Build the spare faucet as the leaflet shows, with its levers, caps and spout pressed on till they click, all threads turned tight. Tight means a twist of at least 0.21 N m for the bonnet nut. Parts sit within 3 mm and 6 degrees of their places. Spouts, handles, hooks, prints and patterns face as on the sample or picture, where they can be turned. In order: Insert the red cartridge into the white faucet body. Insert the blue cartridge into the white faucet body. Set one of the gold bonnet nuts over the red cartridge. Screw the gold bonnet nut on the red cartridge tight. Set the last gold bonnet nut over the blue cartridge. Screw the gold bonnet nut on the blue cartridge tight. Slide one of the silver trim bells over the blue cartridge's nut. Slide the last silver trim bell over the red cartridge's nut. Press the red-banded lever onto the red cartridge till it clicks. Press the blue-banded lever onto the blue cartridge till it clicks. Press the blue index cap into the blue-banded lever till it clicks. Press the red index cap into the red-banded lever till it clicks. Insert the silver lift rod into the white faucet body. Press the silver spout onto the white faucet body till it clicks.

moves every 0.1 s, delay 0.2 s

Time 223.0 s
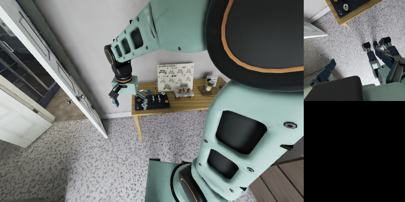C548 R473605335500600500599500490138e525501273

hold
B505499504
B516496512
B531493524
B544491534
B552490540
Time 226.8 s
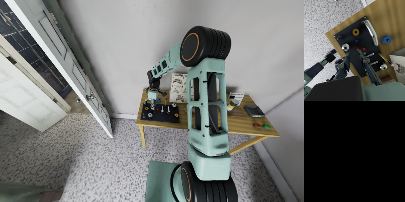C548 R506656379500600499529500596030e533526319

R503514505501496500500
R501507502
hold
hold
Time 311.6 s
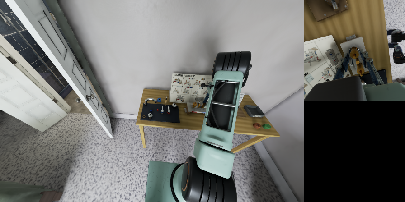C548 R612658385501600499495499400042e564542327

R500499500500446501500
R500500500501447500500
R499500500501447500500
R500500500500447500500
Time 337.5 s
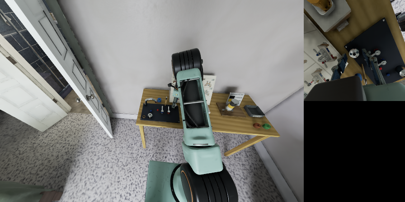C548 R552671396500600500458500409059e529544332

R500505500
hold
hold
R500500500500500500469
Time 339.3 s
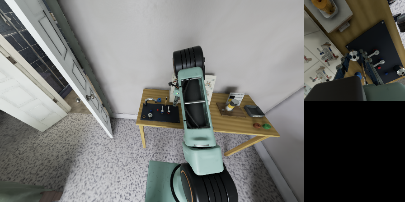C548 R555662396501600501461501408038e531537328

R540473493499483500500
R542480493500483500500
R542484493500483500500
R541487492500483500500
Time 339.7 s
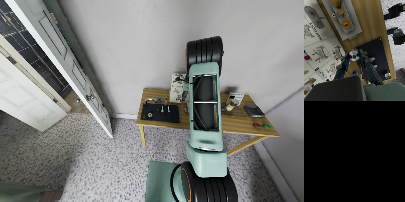C548 R571648393500600500483500402038e542531324

R542487493500483500500
R542488493500483500500
R541490493500483500500
R541493492500483500500
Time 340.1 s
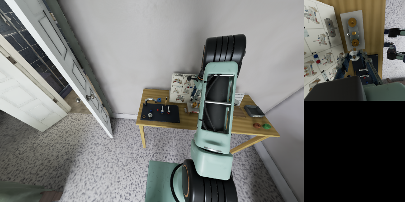C548 R587643390500600500505500400038e550530322

R540496492500483499500
R535504494501486499500
R526511496501489500500
R515513498500494500500
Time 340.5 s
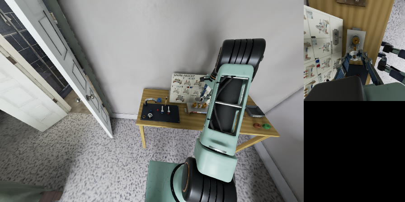C548 R607640386500600500534500406038e563533320

R506510499500498499500
R500506500
hold
hold
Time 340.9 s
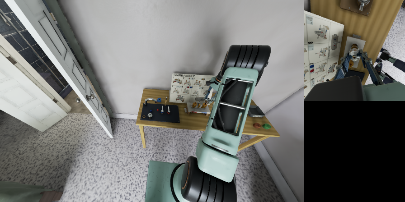C548 R612645385500600500541500409038e566536321

R500499500
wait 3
R500503500500499501500
R499508500499499501500
R500512500499500500500
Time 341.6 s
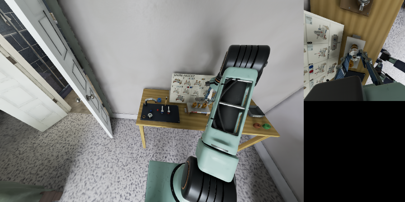C548 R612645385500600500541500409038e566536321

R500514500
R500516499
R499517500
R499517500
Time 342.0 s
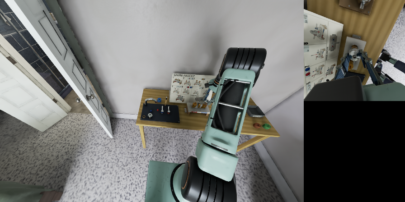C548 R612651385500600499542499409038e567539323

R500515500
R500513500
R500509500
R500505500
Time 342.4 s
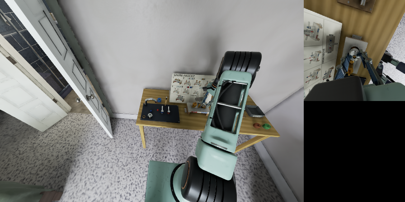C548 R612657385500600499542499409038e568542325

hold
hold
R500501500500500500516
hold
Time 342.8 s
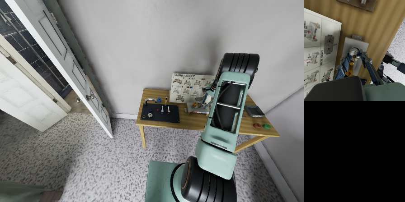C548 R612660385500600499542499409038e568543326

hold
hold
hold
hold
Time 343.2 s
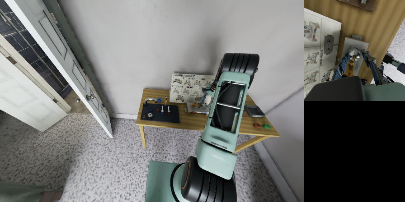C548 R612660385500600499542499409054e568543326

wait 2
R499493500
R497485499
R490474498
R480469497
R466473495
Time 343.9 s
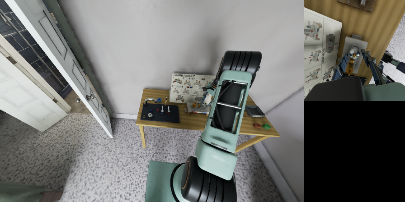C548 R610654384500600500542500409054e566538323

R455483493500500500504
R449493493
R448500493
R447505492
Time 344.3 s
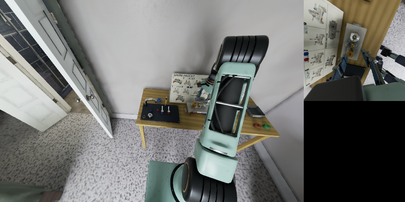C548 R592645382500600501542500409058e555527318

R448506492
R448506493
R448507493
R447507492
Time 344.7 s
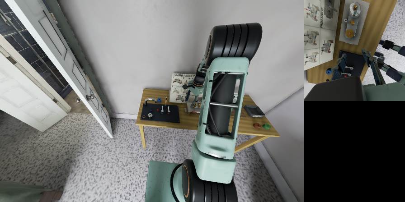C548 R569648379501600501542500409058e544522315

R447507492
R448506492
R448506492
R448506492
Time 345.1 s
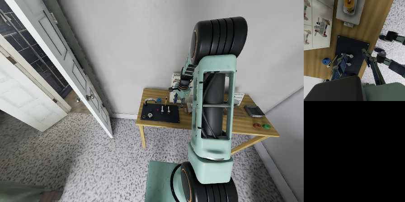C548 R549650376501600501542500409058e535520313

R447506493
R448507493
R448508492
R449510492
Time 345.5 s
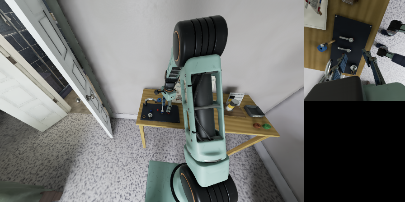C548 R523654372500600501542500409058e521520311

R451513493
R460518495
R471521496
R484518497
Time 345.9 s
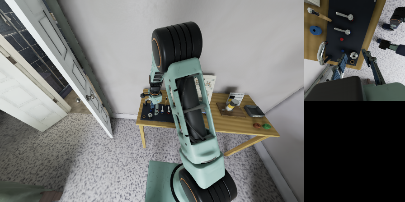C548 R504658370500600501542500409058e513522311

R494512499
R499506500
hold
hold
